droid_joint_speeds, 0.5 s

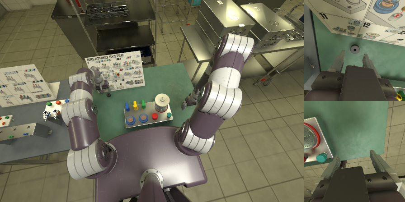R joints 33 29 32 117 -14 2 -19, 295 -342 144, 0 -1 -100, 0 -100 1, 94. L joints 7 75 14 46 0 44 -8, 589 256 71, 1 0 -100, 0 -100 0, 56. Torso joints 848. Base. Camera 7 -13 884, 46 -9 -88, -20 -98 0

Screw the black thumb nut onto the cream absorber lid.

[0.00, 0.00, 0.00, 0.00, 0.00, 0.00, 0.00, 0.00, -0.02, 0.32, -0.08, -0.23, -0.03, 0.00, 0.02, 0.40, 0.000, 0.000, 0.000, 0.000]
